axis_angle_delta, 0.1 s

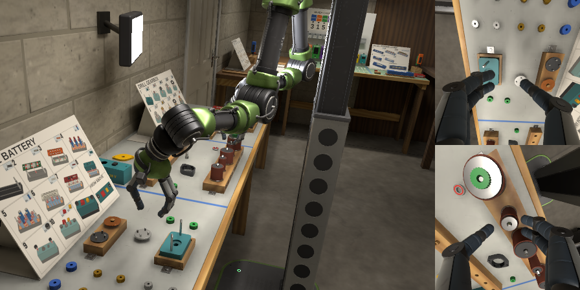R 245 -70 105, 0 1 -100, -93 38 0, 45, tips 0 -32 145, 12 31 146, -12 31 147. L 301 621 151, 0 0 -100, 100 -3 0, 43, tips 0 30 145, 12 -29 146, -12 -29 147. Base. Camera -19 1394 648, 20 -91 -36, -97 -24 8

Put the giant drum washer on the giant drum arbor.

right position: 3.3 -1.1 2.7; gripper: 5.9; thumb: 0.0 -0.7 0.0; index: 0.0 0.7 0.0; middle: 0.0 0.6 0.0
left position: 0.0 0.0 0.0; rotation: 0.99 -0.10 0.02 0.1; gripper: 4.3; index: 0.0 0.0 0.0; middle: 0.0 0.1 0.0
base: 0.0 0.0 0.0
